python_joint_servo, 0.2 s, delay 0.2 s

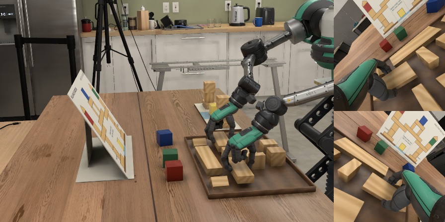R joints 72 5 -94 77 29 -73 86, 525 97 44, 0 0 -100, 100 -3 0, 46, tips 15 15 124, 24 76 125, 6 76 125, -10 40 63, -21 39 57. L joints 65 71 -85 98 48 -36 46, 527 351 44, 0 0 -100, -100 3 0, 46, tips 15 -15 124, 23 -77 125, 6 -77 125, -10 -40 63, -21 -39 57. Torso joints 256. Base. Camera 872 1543 580, -10 -96 -28, -99 11 -2
right.servo_j([1.254, 0.089, -1.633, 1.341, 0.514, -1.274, 1.496])
right.gripper.move(0.046)
right.move_thumb(0.015, 0.015, 0.124)
right.move_index(0.024, 0.076, 0.125)
right.move_middle(0.006, 0.076, 0.125)
right.move_ring(-0.010, 0.040, 0.063)
right.move_little(-0.021, 0.039, 0.057)
left.servo_j([1.132, 1.247, -1.484, 1.712, 0.831, -0.634, 0.803])
left.gripper.move(0.046)
left.move_thumb(0.015, -0.015, 0.124)
left.move_index(0.023, -0.077, 0.125)
left.move_middle(0.006, -0.077, 0.125)
left.move_ring(-0.010, -0.040, 0.063)
left.move_little(-0.021, -0.039, 0.057)
torso.move(0.256)
base.move(0.000, 0.000, 0.000)

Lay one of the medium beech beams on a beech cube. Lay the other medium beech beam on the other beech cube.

right.servo_j([1.372, 0.216, -1.560, 1.567, 0.624, -1.410, 1.459])
right.gripper.move(0.031)
right.move_thumb(0.016, 0.031, 0.122)
right.move_index(0.023, 0.069, 0.124)
right.move_middle(0.006, 0.068, 0.123)
right.move_ring(-0.010, 0.040, 0.060)
right.move_little(-0.021, 0.040, 0.053)
left.servo_j([1.219, 1.277, -1.437, 1.884, 0.857, -0.827, 0.842])
left.gripper.move(0.031)
left.move_thumb(0.016, -0.029, 0.122)
left.move_index(0.023, -0.069, 0.124)
left.move_middle(0.006, -0.069, 0.124)
left.move_ring(-0.010, -0.040, 0.058)
left.move_little(-0.021, -0.040, 0.053)
